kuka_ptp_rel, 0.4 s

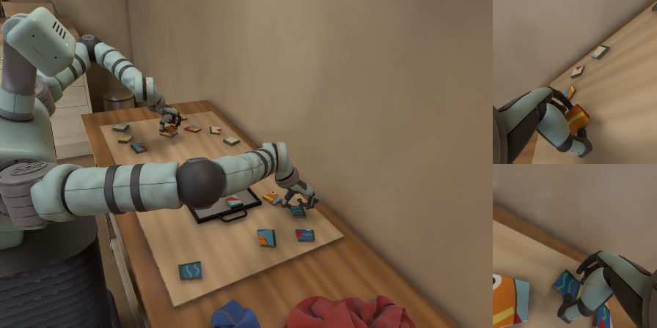R joints 111 60 -102 71 92 -68 91, 728 -300 28, 0 0 -100, 89 -45 0, 26, tips 13 13 91, 13 66 92, 6 36 62. L joints 112 76 -90 127 95 -101 135, 528 217 62, -1 0 -100, -91 -42 0, 24, tips 14 -14 91, 14 -63 91, 5 -38 53. Torso joints 124. Base. Camera 194 -817 627, 46 70 -54, 86 -49 10

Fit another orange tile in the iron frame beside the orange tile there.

R: PTP_REL {A1 -0.33, A2 -0.18, A3 0.00, A4 -0.40, A5 -0.08, A6 0.31, A7 -0.27}
R: GRIP(25.7)
L: PTP_REL {A1 -3.06, A2 -5.33, A3 4.86, A4 -0.79, A5 -7.32, A6 13.64, A7 -23.41}
L: GRIP(8.3)
SET_torso({t1 1.0})
